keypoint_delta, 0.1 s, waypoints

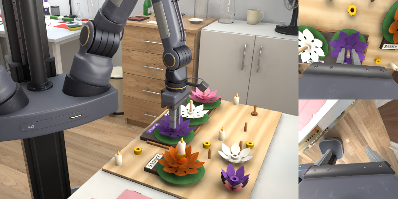R -522 302 523, 0 100 0, -87 0 -49, 110. L 83 521 949, 0 100 0, -50 0 -87, 20. Base. Camera 585, 0 42 91, 100 0 0

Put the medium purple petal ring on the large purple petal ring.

R500500500 L500500500503500504497500497
